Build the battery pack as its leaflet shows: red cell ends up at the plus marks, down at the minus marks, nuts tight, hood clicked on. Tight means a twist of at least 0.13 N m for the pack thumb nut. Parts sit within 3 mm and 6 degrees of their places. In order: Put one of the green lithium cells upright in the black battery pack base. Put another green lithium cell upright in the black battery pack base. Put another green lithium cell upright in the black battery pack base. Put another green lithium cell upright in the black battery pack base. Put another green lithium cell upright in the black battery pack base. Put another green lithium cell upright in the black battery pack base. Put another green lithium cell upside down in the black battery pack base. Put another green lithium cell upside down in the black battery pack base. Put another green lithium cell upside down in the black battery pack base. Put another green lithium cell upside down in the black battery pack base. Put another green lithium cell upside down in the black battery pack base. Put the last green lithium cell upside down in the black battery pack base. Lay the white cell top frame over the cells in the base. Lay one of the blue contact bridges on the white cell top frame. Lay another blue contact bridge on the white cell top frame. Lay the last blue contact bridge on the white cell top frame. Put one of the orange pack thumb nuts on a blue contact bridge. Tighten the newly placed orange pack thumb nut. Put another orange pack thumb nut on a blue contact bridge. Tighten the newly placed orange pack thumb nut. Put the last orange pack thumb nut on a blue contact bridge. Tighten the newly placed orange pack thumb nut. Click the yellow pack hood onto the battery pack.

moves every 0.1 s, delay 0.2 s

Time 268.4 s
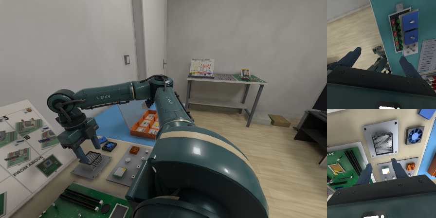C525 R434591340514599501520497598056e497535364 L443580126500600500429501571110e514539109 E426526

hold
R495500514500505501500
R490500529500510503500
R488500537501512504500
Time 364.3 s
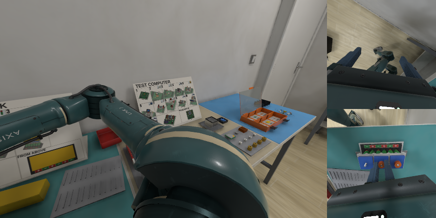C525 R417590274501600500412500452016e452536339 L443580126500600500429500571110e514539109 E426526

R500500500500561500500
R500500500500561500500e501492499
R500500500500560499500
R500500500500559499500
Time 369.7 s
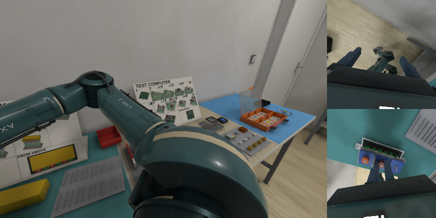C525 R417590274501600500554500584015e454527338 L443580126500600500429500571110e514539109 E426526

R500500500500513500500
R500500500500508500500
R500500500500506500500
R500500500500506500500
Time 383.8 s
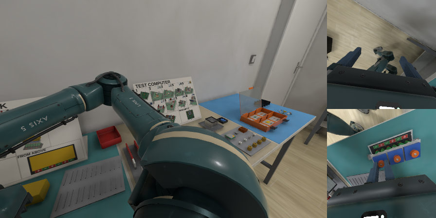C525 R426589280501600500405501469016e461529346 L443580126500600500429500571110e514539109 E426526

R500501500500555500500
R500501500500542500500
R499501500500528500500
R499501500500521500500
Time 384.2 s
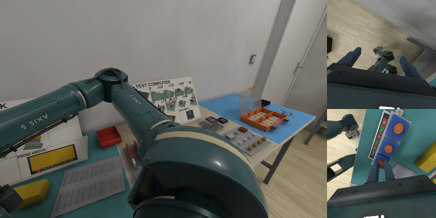C525 R426589280501600499415501552016e462526345 L443580126500600500429500571110e514539109 E426526

R499501500500519500500
R499501500500518500500
R499501500500521500500e501494498
R499501500500535499500
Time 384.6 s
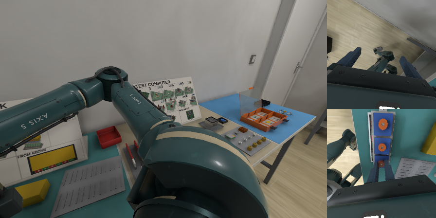C525 R426589280501600500434501575016e462525345 L443580126500600500429500571110e514539109 E426526

R500501500500549499500
R500501500500556500500
R500501499501558500500e500489495
R499501499500557500500
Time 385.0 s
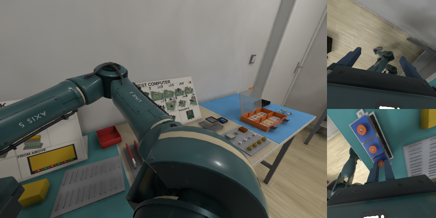C525 R427589279501600499494501600016e462522344 L443580126500600500429500571110e514539109 E426526

R499501500500558500500
R499501500500558499500e501488494
R499501500500558499500
R499501500501557500500
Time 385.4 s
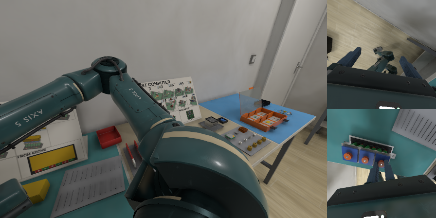C525 R426589279501600500563500577016e463519343 L443580126500600500429500571110e514539109 E426526

R499501500501555500500
R499501500500546500500
R500501500500534499500
R500501500500518499500
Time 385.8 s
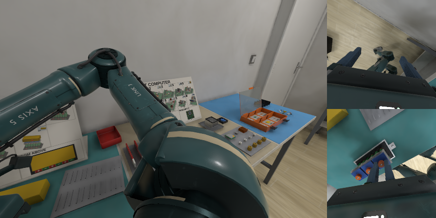C525 R426589279500600500600500506016e463514341 L443580126500600500429500571110e514539109 E426526

hold
hold
R500501500500487500514e500500500
R501501501500473500506
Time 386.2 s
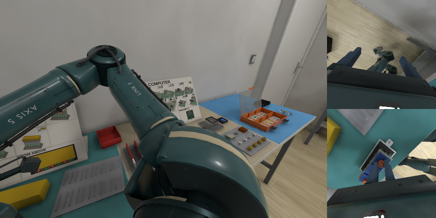C525 R426589279501600500599499483016e464512340 L443580126500600500429500571110e514539109 E426526

R501500501500458500500
R501500500500447500500
R500500500500442500500
R500500501500441500500e498510504
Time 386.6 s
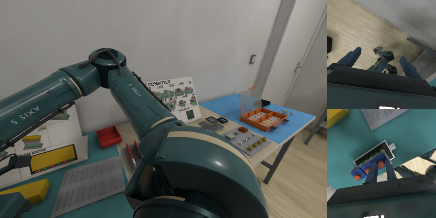C525 R426589279501600500596500529022e464514341 L443580126500600500429500571110e514539109 E426526

R500500501500441500500
R500500500500441500500
R500500500500441500500
R500500501500440500500e499509503
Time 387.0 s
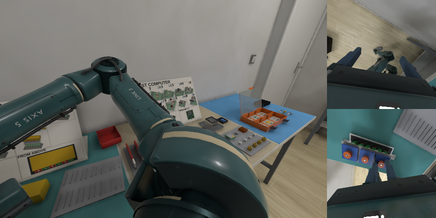C525 R426589279501600500529500596022e462520343 L443580126500600500429500571110e514539109 E426526

R500500501500440500500
R499500500499441500500
R499500500499441500500e499507502
R499500500500441500500
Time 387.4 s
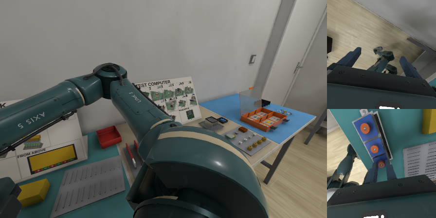C525 R426589279501600500454500589022e462523344 L443580126500600500429500571110e514539109 E426526

R500500500500441500500
R500501500500441500500
R500501500500441500500e499507502
R500500500500441500500
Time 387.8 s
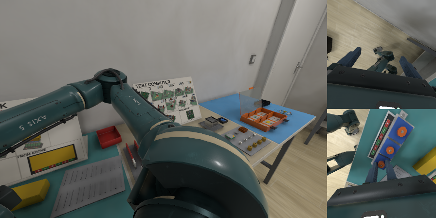C525 R426589279501600500400501510022e461528345 L443580126500600500429500571110e514539109 E426526

R499499499499441500500
R499500500499441500500e499506501
R500501500500441500500
R501500500500441500500
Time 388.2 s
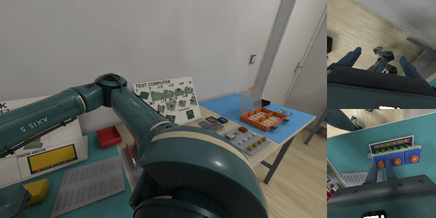C525 R426589279501600499429500429022e460531346 L443580126500600500429500571110e514539109 E426526

R500500499500440500500
R500500500500442501500e499505500
R500500500500442500500
R500500500500442500500
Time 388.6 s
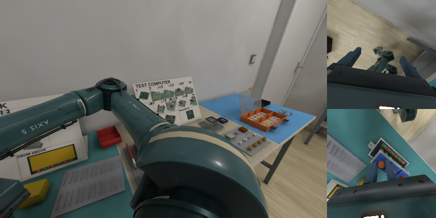C525 R426589279501600500508500400022e460534346 L443580126500600500429500571110e514539109 E426526

R500500500500453500500
R500500500500469500490e500500500
R500500500500494500500
R500500500500519500500
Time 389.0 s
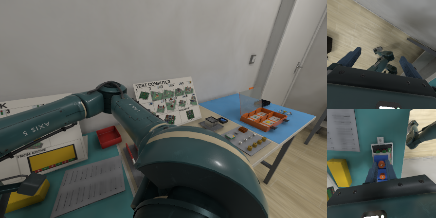C525 R426589279501600500567499426021e459536346 L443580126500600500429500571110e514539109 E426526

R500500500500541500500
R500500500500554500494
R500500500500559500500e501493499
R500500500500559500500
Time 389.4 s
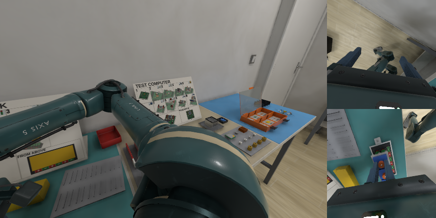C525 R426589279501600500536499407017e459535346 L443580126500600500429500571110e514539109 E426526

R500500500500560500500
R500500500500560500500e502490499
R500500500500560500500
R500500500500560499500
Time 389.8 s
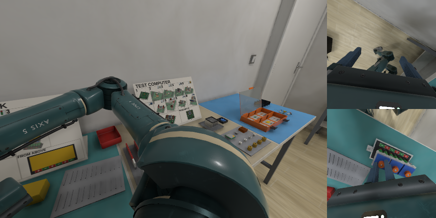C525 R426589279501600500450500413017e460533346 L443580126500600500429500571110e514539109 E426526

R500500499500560499500
R500500499500560500500e501491498
R500500500500560500500
R500500500500560500500
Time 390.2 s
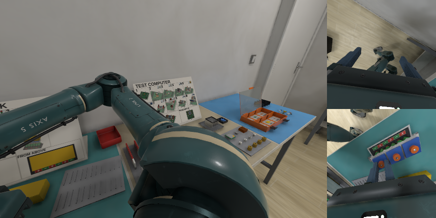C525 R426589279501600500401501484017e460530346 L443580126500600500429500571110e514539109 E426526

R500500500500560500500e501492497
R499500500500560500500
R499500500500560499500
R499500500500559499500e501489496
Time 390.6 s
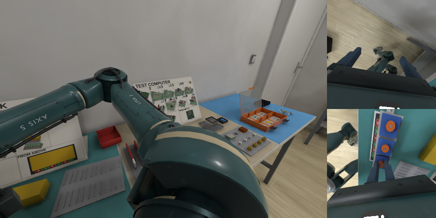C525 R426589279500600499434501575017e461525345 L443580126500600500429500571110e514539109 E426526

R499500500500560500500
R499500500501561500500
R500500500501560500500
R500501500500560500500e502488495
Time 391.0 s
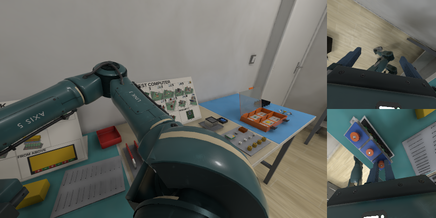C525 R426590279501600500516500599017e462521344 L443580126500600500429500571110e514539109 E426526

R500500500500560500500
R500500500500561500500
R500501500500560500500
R500501500500558499500e502487493
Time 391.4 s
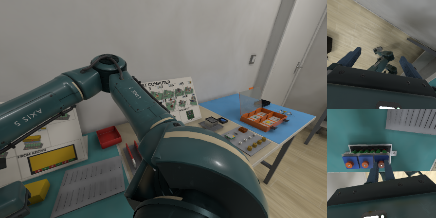C525 R426590279501600499587500549017e463516342 L443580126500600500429500571110e514539109 E426526

R500501500500547499500
R500501500501535500500
R500500500501519500500
hold
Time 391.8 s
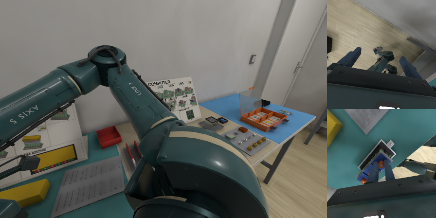C525 R426590279500600500598500481017e464511340 L443580126500600500429500571110e514539109 E426526

hold
R500500500500488500514
R500500500500473500506
R500500500500458500500
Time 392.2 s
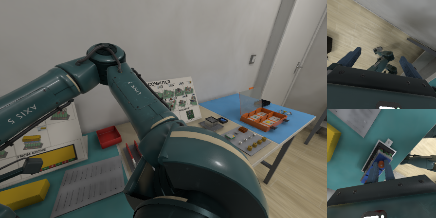C525 R426589279500600500597500477017e464511339 L443580126500600500429500571110e514539109 E426526

R500500501500447500500
R500500500500442500500
R500500500500440500500e498510504
R500500500500440500500
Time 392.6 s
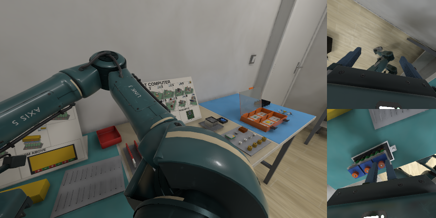C525 R426590279501600500591500542023e463515341 L443580126500600500429500571110e514539109 E426526

R500500500500440500500
R500501500500440500500
R500500500500440500500e498508502
R500500500500440500500
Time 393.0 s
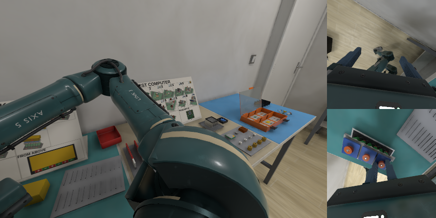C525 R426589279501600500524500597023e462520343 L443580126500600500429500571110e514539109 E426526

R500500500499441500500
R500501500500441500500
R500500500500440500500e499506502
R500500500500440500500
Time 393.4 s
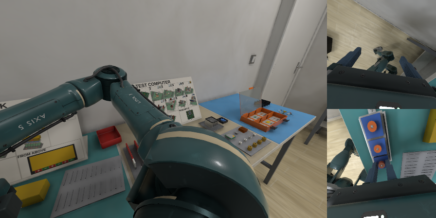C525 R426590279501600500431501573023e461526345 L443580126500600500429500571110e514539109 E426526

R500500500500440500500
R500500500500440500500
R500500500500440500500e499506501
R500500500499440500500
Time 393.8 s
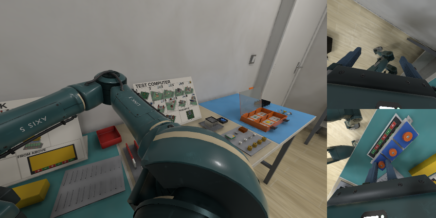C525 R426590279501600500400501503023e461528345 L443580126500600500429500571110e514539109 E426526

R500500500500440500500
R500500500500440500500e499505501
R500500500500440500500
R500500500500440500500
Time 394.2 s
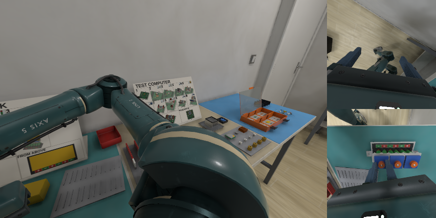C525 R426589279501600500444500417023e460532346 L443580126500600500429500571110e514539109 E426526

R500500500500440500500
R500500500500440500500e499504500
R500500500500443500500
R500500500500452500500
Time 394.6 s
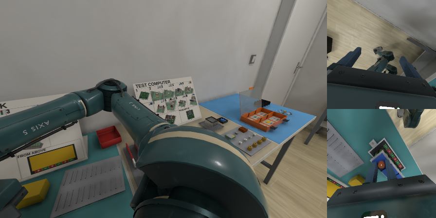C525 R426590279501600500518500402023e460534346 L443580126500600500429500571110e514539109 E426526

R500500500500468500490
R500500500500494500500
R500500500500519500500
R500500500500541500500e501495500
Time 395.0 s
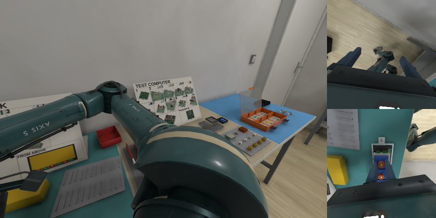C525 R426589279501600500568499427017e459536346 L443580126500600500429500571110e514539109 E426526

R500501500500554500500
R500501500500559500495e501493499
R500501500500560500500
R500501500500560500500
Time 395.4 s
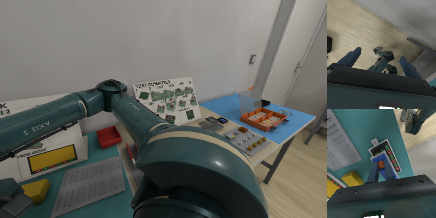C525 R426590279501600500503500400016e460534346 L443580126500600500429500571110e514539109 E426526

R500501500500561499500e501492499
R500501500500560499500
R500501500500560500500
R500501500500560500500e501493498
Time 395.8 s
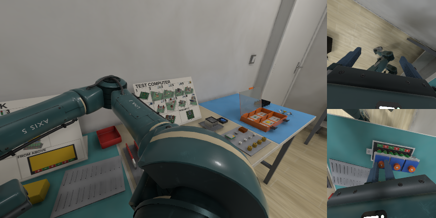C525 R426590279501600500432500427016e460532346 L443580126500600500429500571110e514539109 E426526

R500501500500560500500
R500501500500560500500
R500501500500559500500e501491497
R500501500500560499500
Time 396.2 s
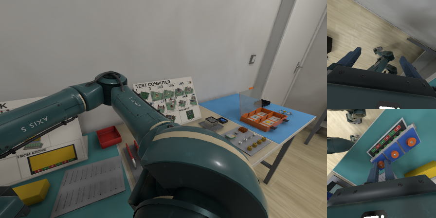C525 R426590279501600500400501508016e461529346 L443580126500600500429500571110e514539109 E426526

R500501500500560499500
R500501500500560500500e501490496
R500501500501560500500
R500501500501560500500
